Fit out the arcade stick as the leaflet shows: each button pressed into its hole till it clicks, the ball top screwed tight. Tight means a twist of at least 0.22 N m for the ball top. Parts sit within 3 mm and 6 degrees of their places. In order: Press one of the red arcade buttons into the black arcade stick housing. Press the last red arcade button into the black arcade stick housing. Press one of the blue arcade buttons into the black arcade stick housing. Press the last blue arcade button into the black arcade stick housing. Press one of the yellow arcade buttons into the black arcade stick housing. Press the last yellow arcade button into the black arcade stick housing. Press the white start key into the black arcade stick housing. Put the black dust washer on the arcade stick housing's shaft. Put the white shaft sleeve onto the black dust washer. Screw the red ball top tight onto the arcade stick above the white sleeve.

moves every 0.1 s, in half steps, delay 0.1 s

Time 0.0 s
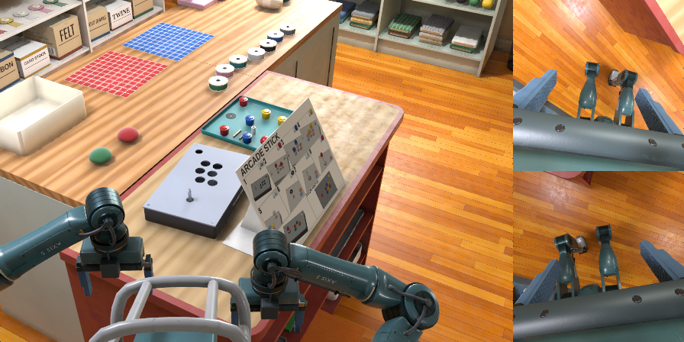C537 R510739430499600500600501506110e577718428 L436727442500600501600500507110e374704413

hold
R500496500 L500496500
R500486500e500486500 L500486500e500486500
R500472500e500470500 L500472500e500470500
R500458500e500458500 L500458500e500458500
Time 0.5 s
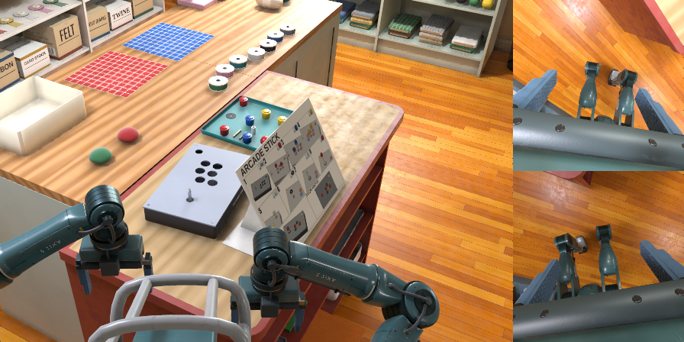C537 R510737430499600500600501506110e577717428 L436725442500600501600500507110e374703413

R500450500e499454502 L500450500e502454501
R500444500e497450500 L500444500e503450500
R500452500e500454500 L500452500e501454498
R500460500e500460500 L500460500e500460500
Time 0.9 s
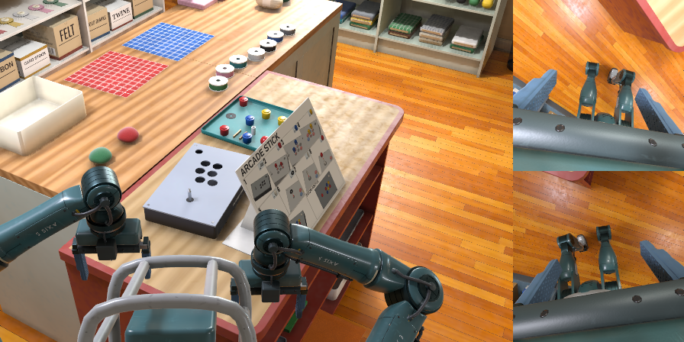C537 R510726430499600500600501506110e577708428 L436714442500600501600500507110e374694413

R500462500e500460500 L500462500e500462500
R500462500e500462500 L500462500e500462500
R500462500e500462500 L500462500e500462500
R500462500e500462500 L500462500e500462500
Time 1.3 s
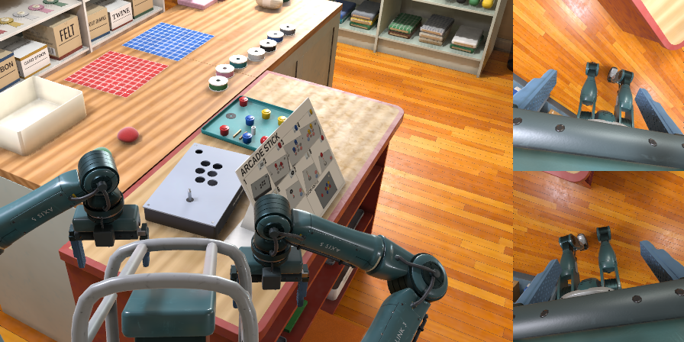C537 R510718430499600500600501506110e577699428 L436706442500600501600500507110e375685413

R500464500e500462500 L500464500e500462500
R500462500e500462500 L500462500e500462500
R500462500e500462500 L500462500e500462500
R500466500e500464500 L500466500e499464502
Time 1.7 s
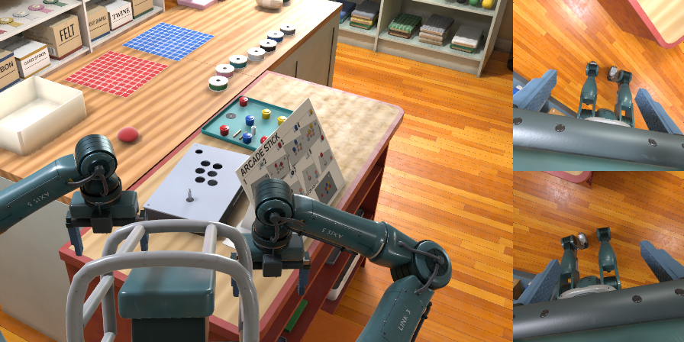C537 R510710430499600500600501506110e577691428 L436698442500600501600500507110e375677413

R500474500e503468500 L500474500e496466499
R500486500e503482500 L500486500
Re503496500
hold
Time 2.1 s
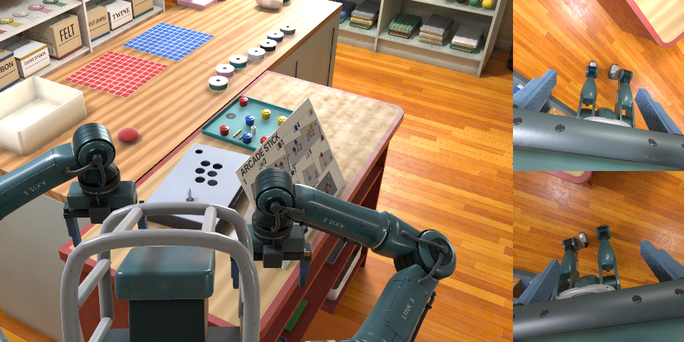C537 R510705430499600500600501506110e577685428 L436694442500600501600500507110e374670413

hold
L500498500
hold
hold
B500498501
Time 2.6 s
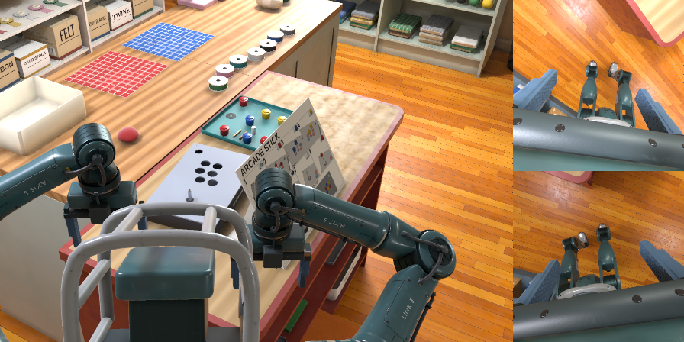C537 R510705430499600500600501506110e577685428 L436694442500600501600500507110e374670413

R500500500 B500497503
B500495504
B500494505
B500493506
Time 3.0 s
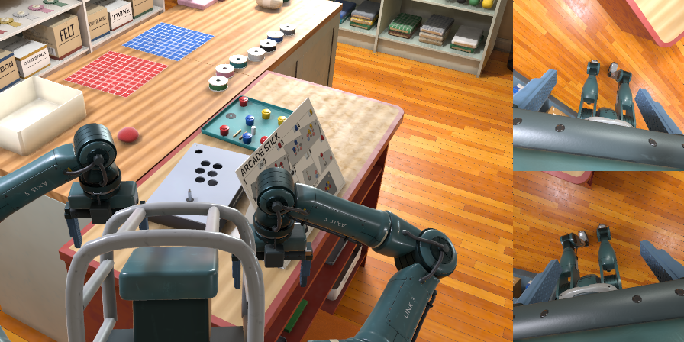C537 R511705430499600500600501506110e578685428 L437694442500600501600500508110e375670412

B500492508
B500490509
B499488510
B499487511
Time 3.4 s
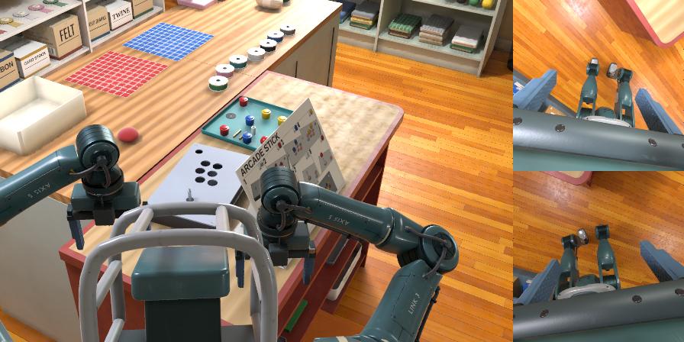C537 R513705431499600500600501509110e579685431 L438694441500600501600500510110e377670410

B500486512
B500485513
B500484514
B500482515
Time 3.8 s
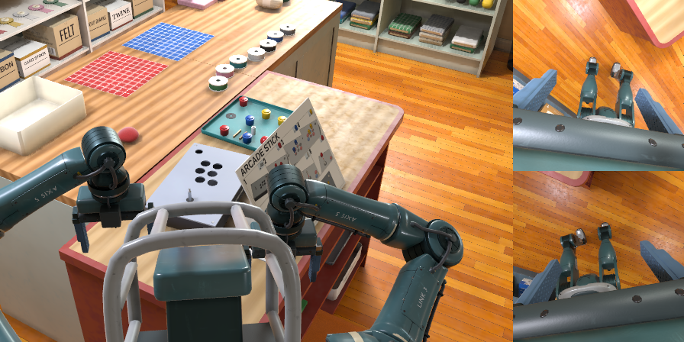C537 R516705432499600500599501512110e582685434 L441694440500600501599500514110e381670406

B500481516
B499480518
B499478519
B500477520
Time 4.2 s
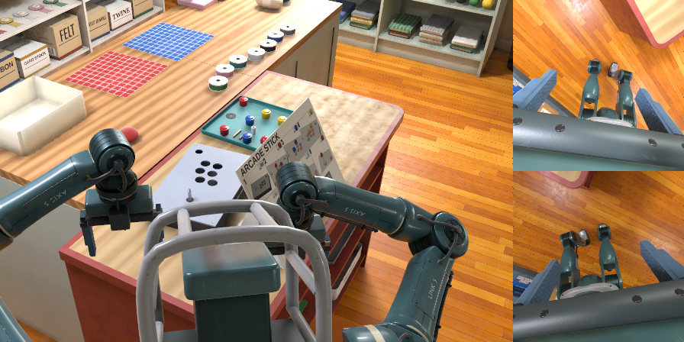C537 R520705434499600500598501517110e586685440 L445694438500600501598500518110e386670402

B500476520
B500475521
B500474523
B500473524
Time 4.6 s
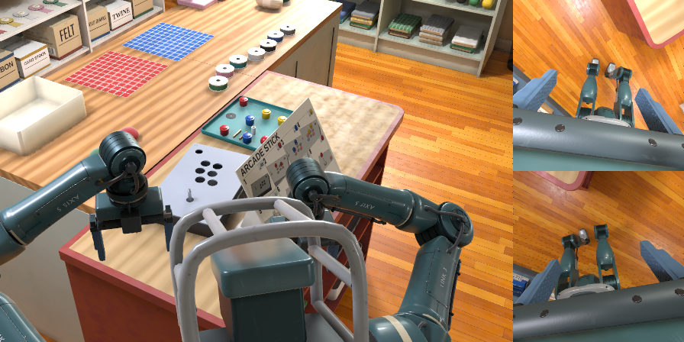C537 R525705437499600500597501523110e590685446 L449694436500600501597500524110e393670397

B500471525
B499470525
B499469526
B500469527
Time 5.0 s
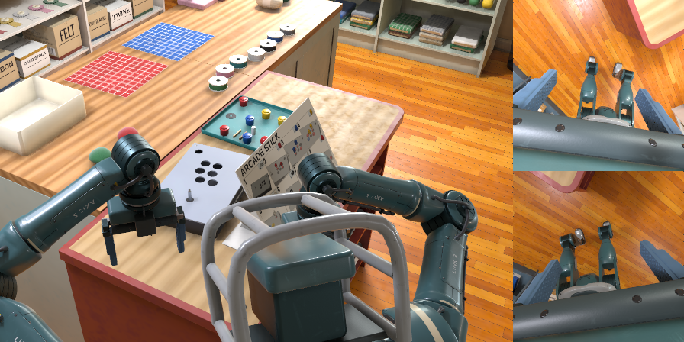C537 R530705441499600500595501530110e595685455 L455694435500600501595500532110e401670391

B500468528
B500467529
B500466529
B500465530
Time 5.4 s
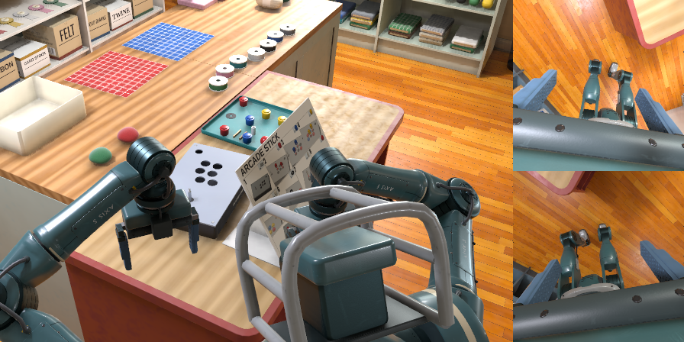C537 R536705446499600500592501538110e599685465 L462694433500600501592500539110e411670386

B500464531
B500464532
B500463532
B500462532
